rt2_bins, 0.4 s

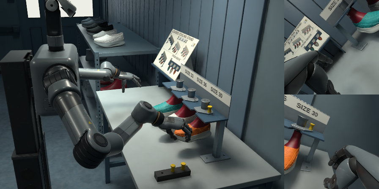R 559 -179 186, 38 13 -91, 90 -28 34, 34, tips 17 21 123, 26 72 124, 6 72 124, -15 72 121. L 445 533 145, 33 20 -92, -94 0 -34, 96, tips 17 12 122, 29 -105 124, 6 -107 125, -18 -107 121. Base. Camera 189 -1221 834, 17 91 -38, 98 -18 2

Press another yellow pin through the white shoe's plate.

0 103 107 70 137 135 110 164 128 128 128 128 128 128 128 128 128 128 128 128 128 128 128 128 128 128 0 128 128 128 128 128 128 128 128 128 128 128 128 128 128 128
